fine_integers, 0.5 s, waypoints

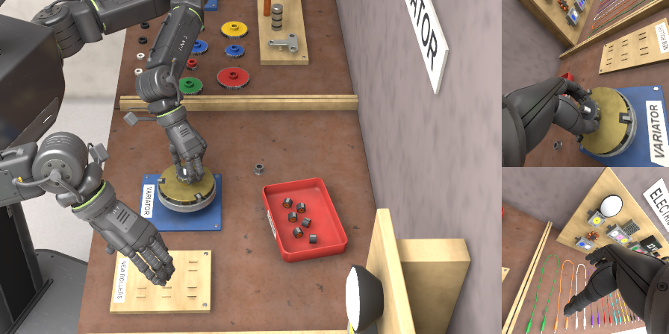R 561 -307 342, 0 0 -100, 100 0 0, 81, tips 13 -10 103, 18 89 104, 3 90 105, -11 90 102, -24 88 86. L 423 104 95, 0 0 -100, -90 43 0, 36, tips 13 -15 104, 20 -63 105, 6 -63 105, -9 -36 47, -18 -35 42. Base. Camera 979 -905 1235, -27 66 -70, 92 39 1
56088,-30720,34175,-22213,-22193,37,8060,1255,-1036,10329,1775,8899,10427,330,8962,10528,-1055,8990,10218,-2367,8784,8576,42308,10431,9548,-16769,26547,32,3577,1277,-1475,10441,2027,-6304,10521,578,-6320,10518,-859,-3605,4671,-1837,-3490,4242,0,0,0

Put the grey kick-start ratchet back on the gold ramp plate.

56093,-30715,34171,-22218,-22197,31,8060,1252,-1034,10329,1776,8898,10428,330,8961,10528,-1056,8989,10218,-2367,8783,8577,42276,10403,11100,-16776,26538,37,5020,1285,-750,10454,2048,-6991,10530,578,-7004,10520,-859,-3505,4771,-1737,-3290,4442,1,-6,0
